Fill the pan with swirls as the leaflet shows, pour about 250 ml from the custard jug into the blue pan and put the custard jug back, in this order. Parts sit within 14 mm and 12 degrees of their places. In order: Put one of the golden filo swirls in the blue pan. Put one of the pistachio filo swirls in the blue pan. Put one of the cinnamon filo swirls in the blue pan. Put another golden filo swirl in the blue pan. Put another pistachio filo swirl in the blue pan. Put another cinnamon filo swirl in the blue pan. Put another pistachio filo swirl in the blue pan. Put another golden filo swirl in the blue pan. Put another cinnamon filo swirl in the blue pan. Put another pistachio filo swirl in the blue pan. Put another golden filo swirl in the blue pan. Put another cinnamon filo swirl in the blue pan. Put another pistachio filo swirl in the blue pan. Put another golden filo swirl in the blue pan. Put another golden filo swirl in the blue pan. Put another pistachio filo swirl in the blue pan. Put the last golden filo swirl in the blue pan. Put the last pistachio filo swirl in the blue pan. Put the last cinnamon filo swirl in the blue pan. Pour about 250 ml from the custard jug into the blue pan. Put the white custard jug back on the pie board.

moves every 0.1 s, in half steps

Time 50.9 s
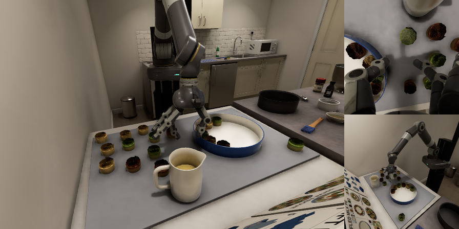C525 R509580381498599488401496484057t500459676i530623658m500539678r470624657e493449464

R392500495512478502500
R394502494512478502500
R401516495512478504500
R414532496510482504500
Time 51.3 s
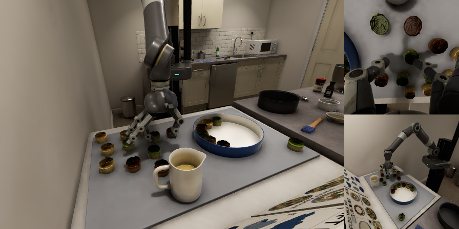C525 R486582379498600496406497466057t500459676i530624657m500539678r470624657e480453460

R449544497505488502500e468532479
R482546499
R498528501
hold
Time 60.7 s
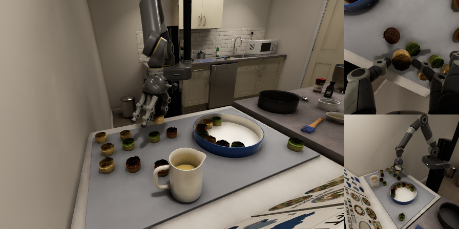C525 R485576414497600497439496421048t500463676i530614666m500535678r470615665e473434483

R605500466
R605500466499500498500
R603500466
R603500466
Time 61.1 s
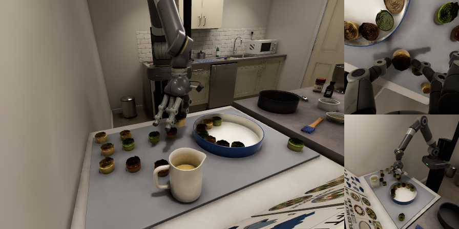C525 R505576408498600498439497421048t500463676i530614666m500534678r470615665e482438476

R605500466
R603500466
R603500466
R602500465e545534467
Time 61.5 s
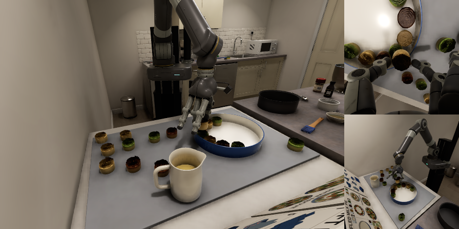C525 R531576399498600498439497421048t500463676i530614666m500534678r470615665e494444469

R602500465e545538467
R603500466
R603500466
R603500466
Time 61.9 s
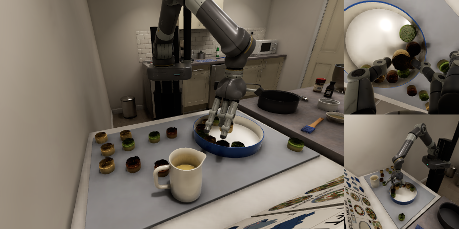C525 R555576392498600498439497421048t500463676i530614666m500534678r470615665e505453462

R601502467
R597504469
R574514476
R545522484
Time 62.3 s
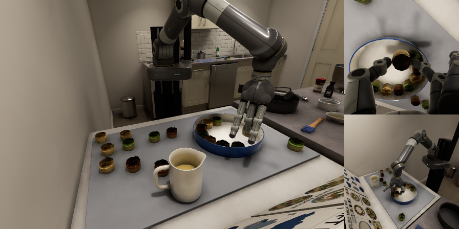C525 R573578386497600498439497421047t500463676i530614666m500534678r470615665e518466458

R519514492
R506502498
hold
hold
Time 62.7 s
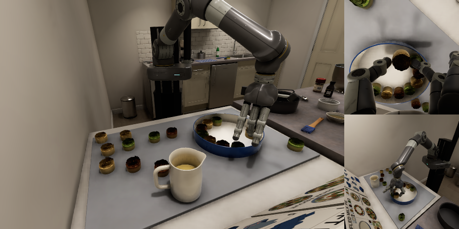C525 R575579385498600497439496421047t500463676i530614666m500534678r470615665e520468457

R498518501
R498534501
R500542500
R499542498
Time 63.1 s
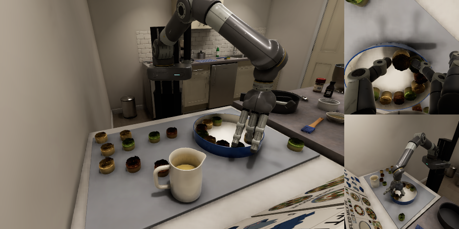C525 R575587385498600497439497421047t500463676i530614666m500534678r470615665e521471456

R498536501
R498524501
R500512500
R500504500
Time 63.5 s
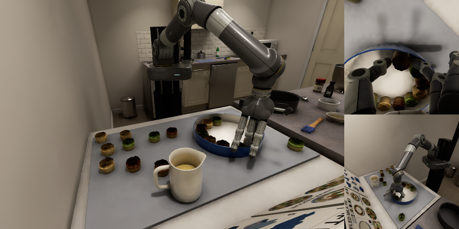C525 R575591385498600497439497421047t500463676i530614666m500534678r470615665e522474454

hold
hold
Rr500502498
R500500500t500501500m500499500r500501499
Rt500499500m500501500r500501499
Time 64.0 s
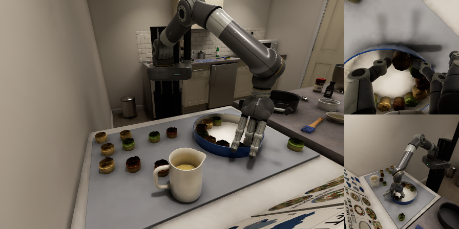C525 R575591385498600497439496421047t500463676i530614666m500534678r470613667e522474454

R500494500t500497500m500502500
R498476501t500496500m500504500r500503498e492490501
R494460502t500496500m500504500e485478506
R470452510500494500500i500505496r500508494
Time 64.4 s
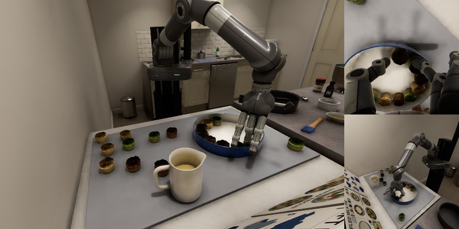C525 R574585386498600497440496420055t500460676i530614666m500538678r470614666e520472455

R446452520500488500500i500508494r500507494
R423470527500486500500i500508493r500506495
R410490535503484501500i500506495r500505496
R407500536503482501500
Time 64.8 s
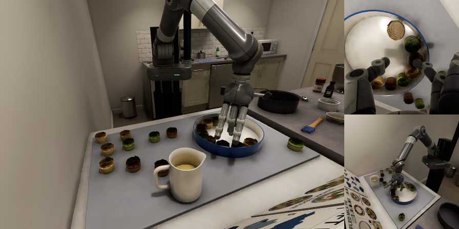C525 R556580392498600496450496414057t500459676i530621660m500539678r470620662e509458460

R406500534502482499500i500505496r500505496
R404498535502482499500i500503497r500504496
R406498534501482502500
R408500533501482502500r500503497e442468522
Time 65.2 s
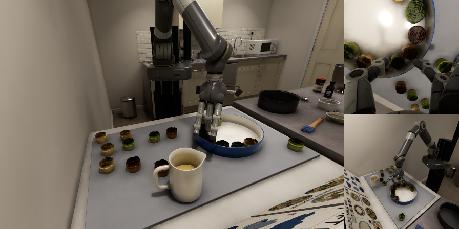C525 R535580400499600496463496407057t500459676i530625657m500539678r470621660e496448465

R409500535503484501500r500505496
R406500534502484499500
R406500534502482499500r500503497
R406500534501482502500
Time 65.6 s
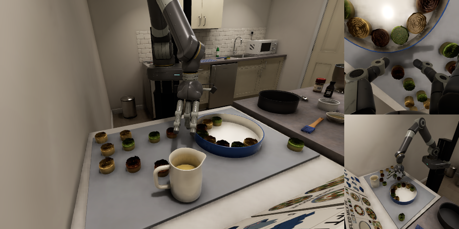C525 R514580407500600496476496403057t500459676i530625657m500539678r470625657e483442471

R408504533501484502500
R416518532503486501500
R431536526502488499500
R460544514500492500500
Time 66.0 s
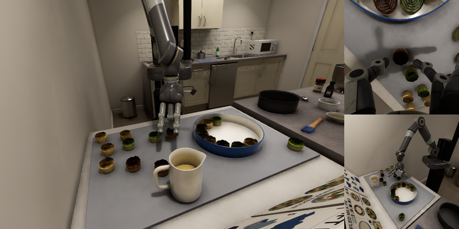C525 R497586414500600497486497401057t500459676i530625657m500539678r470625657e474440475

R485542506
R498526501
hold
hold
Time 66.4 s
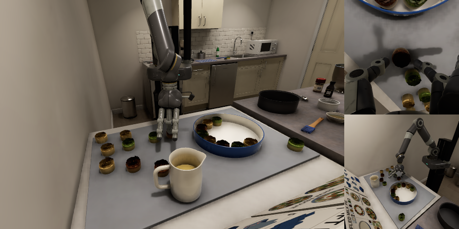C525 R496590414500600496487496401057t500459676i530625657m500539678r470625657e473442471

hold
hold
hold
R500514500t500505500m500495500
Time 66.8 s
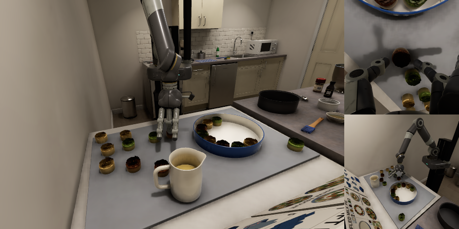C525 R496590414500600496487496401057t500459676i530625657m500539678r470625657e474442471

R502528499
R501520497t500505500m500495500
Rt500501500m500499500
R498496501t500503499i500497502m500496499r500497503
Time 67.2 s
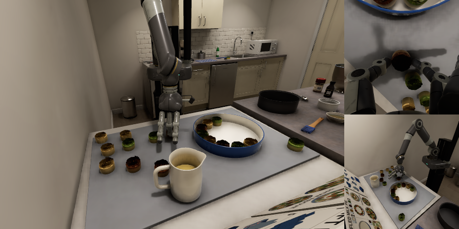C525 R496594413500600497487497401050t500462676i530625657m500536678r470625657e474444469

R498492501i500494505r500494506
R500476500i500494505m500495499r500493506e491490515
R503456501i500495504r500496503
R516432498i500495504r500499500
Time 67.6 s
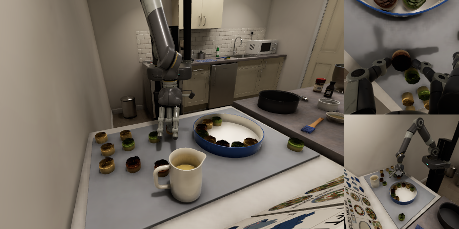C525 R497586414500600496487496401048t500463676i530618662m500535678r470615665e473442473

R536422494i500495504
R564442487
R589470481
R601490478
